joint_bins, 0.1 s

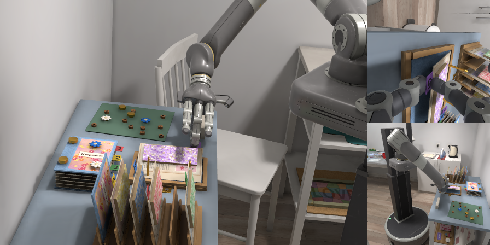R joints 37 69 46 114 -18 47 -135, 399 205 62, -42 64 -64, -38 52 76, 2, tips 0 -13 176, 30 95 177, 0 12 178, -30 96 176. Torso joints 831. Base. Camera -428 1441 866, 51 -73 -45, -79 -60 7

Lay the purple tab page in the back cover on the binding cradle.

124 125 126 130 127 121 133 5 128 125 128 128 128 128 128 130 128 128 128 128 128 128 128 128
